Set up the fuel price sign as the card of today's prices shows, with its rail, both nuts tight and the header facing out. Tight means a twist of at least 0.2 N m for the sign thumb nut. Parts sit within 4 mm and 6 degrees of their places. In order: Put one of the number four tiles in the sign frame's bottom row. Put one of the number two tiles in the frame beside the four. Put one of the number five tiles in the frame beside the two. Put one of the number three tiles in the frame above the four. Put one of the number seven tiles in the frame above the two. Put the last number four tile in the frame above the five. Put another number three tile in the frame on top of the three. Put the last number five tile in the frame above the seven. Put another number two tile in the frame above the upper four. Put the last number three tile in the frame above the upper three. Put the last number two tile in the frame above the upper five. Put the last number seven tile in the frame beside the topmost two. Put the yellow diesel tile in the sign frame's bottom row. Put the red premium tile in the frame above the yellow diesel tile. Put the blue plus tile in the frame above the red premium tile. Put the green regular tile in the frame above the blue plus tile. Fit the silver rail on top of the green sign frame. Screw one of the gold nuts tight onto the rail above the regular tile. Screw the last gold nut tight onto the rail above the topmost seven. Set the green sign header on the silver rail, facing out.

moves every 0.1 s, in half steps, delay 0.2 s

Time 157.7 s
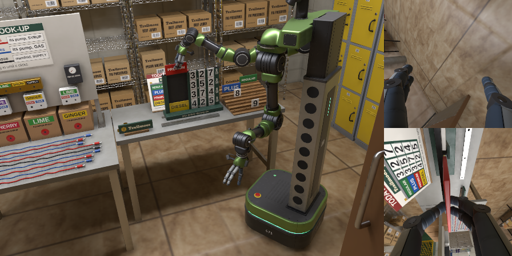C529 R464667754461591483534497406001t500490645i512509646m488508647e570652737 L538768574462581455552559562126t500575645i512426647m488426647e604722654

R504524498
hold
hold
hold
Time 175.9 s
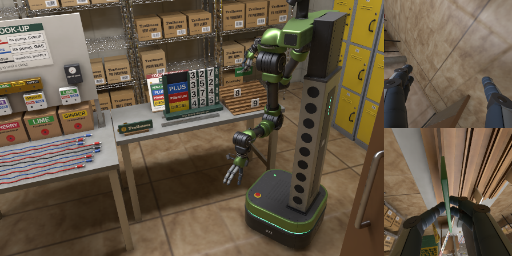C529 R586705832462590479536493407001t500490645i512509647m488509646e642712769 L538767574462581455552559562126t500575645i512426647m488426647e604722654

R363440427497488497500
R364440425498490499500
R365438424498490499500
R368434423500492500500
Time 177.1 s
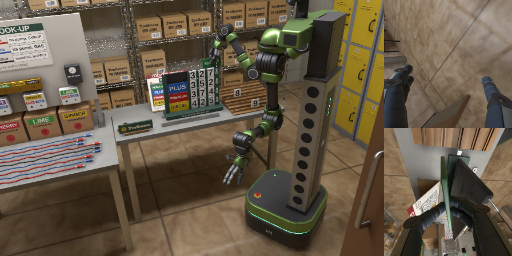C529 R522672795467591474548492412001t500490645i512509647m488509646e598687766 L538768574462581455552559562126t500575645i512426647m488426647e604722654

R394432393503506505500
R398442386503508505500
R401456378502512504500
R404474373500514503500
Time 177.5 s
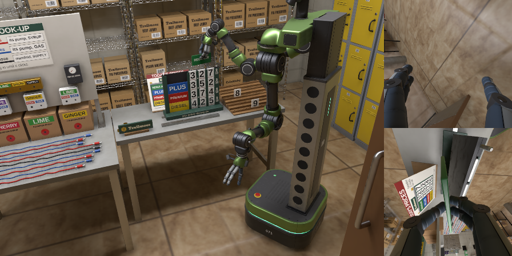C529 R505660779465591477546495411001t500490645i512509647m488509646e585676758 L538768574462581455552559562126t500575645i512426647m488426647e604722654

R401492373500516503500
R396510379500518503500
R390524401500516503500
R387536432502514501500
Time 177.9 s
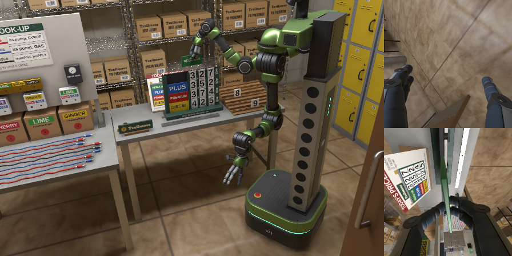C529 R488656759462590480539496408001t500490645i512509647m488509646e577668744 L538768574462581455552559562126t500575645i512426647m488426647e604722654

R395536468502510501500
R418530498
R447518513500504503500
R475508513
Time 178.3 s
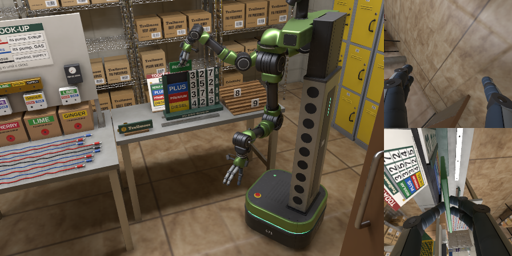C529 R470662747461591483532496405001t500490645i512509647m488509646e571658734 L537768573462581455552559562126t500575645i512426647m488426647e604722654

hold
hold
R503498503
R503498503502500501500
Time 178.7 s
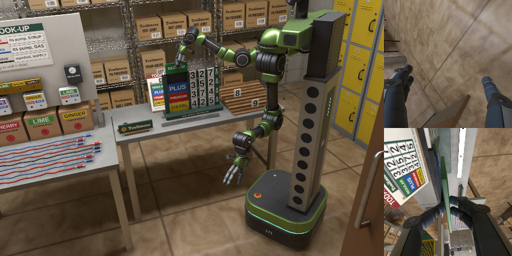C529 R465664749460590484531497405001t500490645i512509647m488509646e570652734 L538768574462581455552559562126t500575645i512426647m488426647e604722654

hold
hold
R502502510501500498500
R500506518501502496500
R498510524
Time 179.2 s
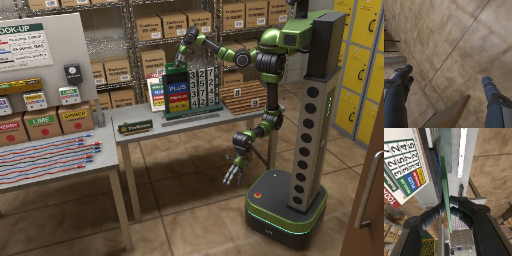C529 R465664749460590484531497405001t500490645i512509647m488509646e570652734 L538768574462581455552559562126t500575645i512426647m488426647e604722654

R496512526t500509496m500495498
R499512520
R500514513
R502518504500500500500
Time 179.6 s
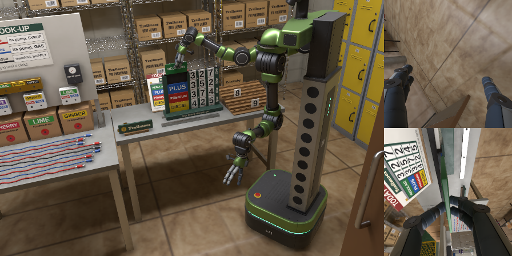C529 R464666753461591485530497405001t500490645i512509647m488509646e569650735 L538768574462581455552559562126t500575645i512426647m488426647e604722654

R503528500
R504534498
R504534498
R504522498
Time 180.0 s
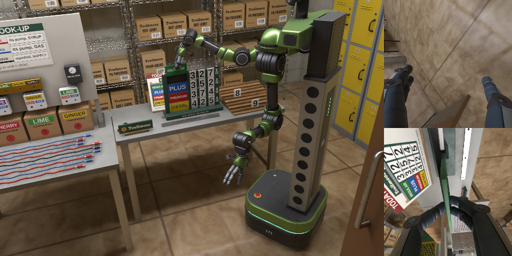C529 R464669754462591485530497405001t500491645i512509647m488509646e570651736 L538768574462581455552559562126t500575645i512426647m488426647e604722654

R506512500
hold
hold
hold
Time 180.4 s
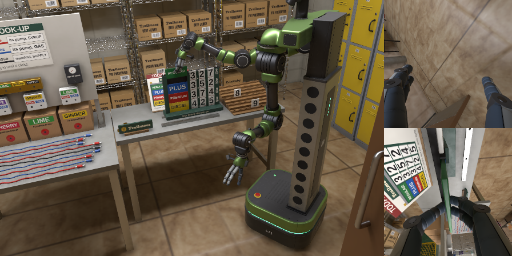C529 R464673753461591485530497405001t500491645i512509647m488509646e570654736 L538768574462581455552559562126t500575645i512426647m488426647e604722654

hold
hold
hold
R506496502
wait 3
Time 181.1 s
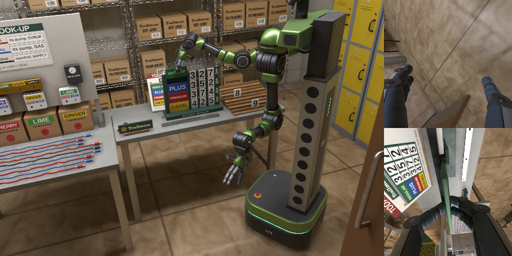C529 R464673753461591485530497405001t500491645i512509647m488509646e571654736 L538768574462581455552559562126t500575645i512426647m488426647e604722654

R504496501t500506498i500494498m500496499
R504494501t500502499i500498499m500499499
R504492501t500499500i500501500m500501500
Rt500498500i500502500m500502500
R503492500t500497500i500503500m500503500
R504488498t500500499i500500499m500500499
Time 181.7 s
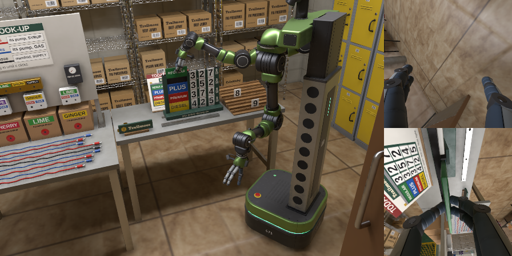C529 R464673754461591485530497405003t500490645i512510647m488510646e571654736 L538768574462581455552559562126t500575645i512426647m488426647e604722654

R504474498t500496500i500505500m500504500
R507460495501500498500t500487500i500513500m500513500
R523454473504502493500t500481501i500519500m500518501
R544462446506504487500i500515500
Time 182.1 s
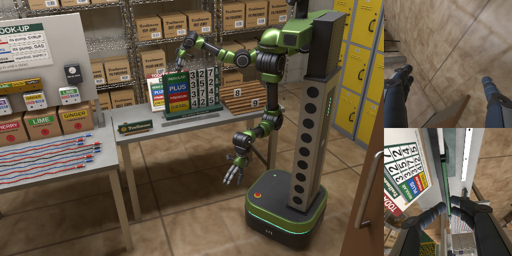C529 R464671754461591485530497405007t500488645i512512647m488512646e570654736 L538768574462581455552559562126t500575645i512426647m488426647e604722654

R569496420508508478500m500509500
R587536411509510474500
R597580420508510470500
R602606437505506470500
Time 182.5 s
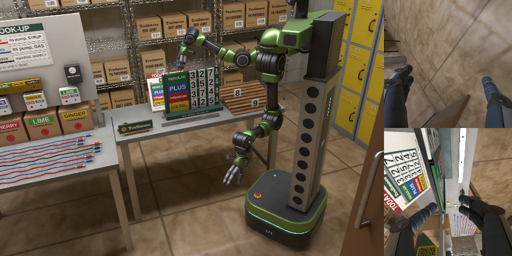C529 R469666747466593488528498404042t500470646i512529647m488529647e570653732 L538768574462581455552559562126t500575645i512426647m488426647e604722654

R598626460500504469500
R592636479499500470500
R587644491497498473500
R582646499495496478500
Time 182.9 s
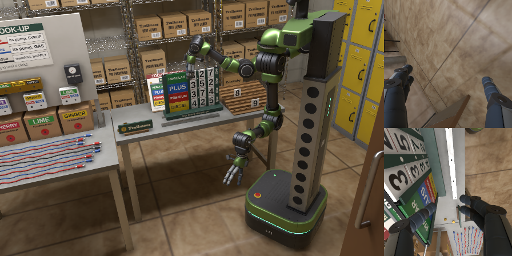C529 R485680736481598493524498403044t500469646i512530647m488530647e575668724 L538768573462581455552559562126t500575645i512426647m488426647e604722654

R575640504497492485500
R567628505499490492500
R551604505503488497500
R537578503503488500500
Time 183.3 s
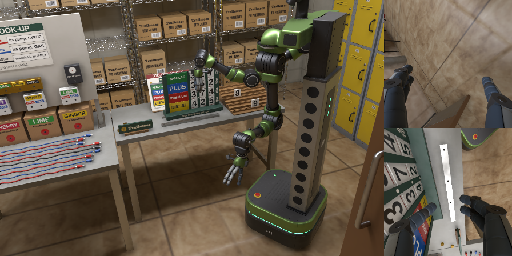C529 R498704735494599491525493403044t500469646i512530647m488530647e584684724 L538768574462581455552559562126t500575645i512426647m488426647e604722654

R521546503
hold
hold
hold
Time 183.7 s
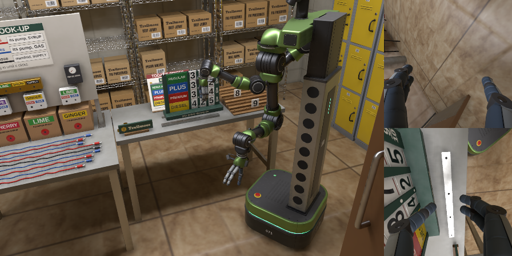C529 R505718736496600492531494405044t500469646i512530647m488530647e593695725 L538768574462581455552559562126t500575645i512426647m488426647e604722654

hold
B502504503
B507515513
B514530527
B519542537
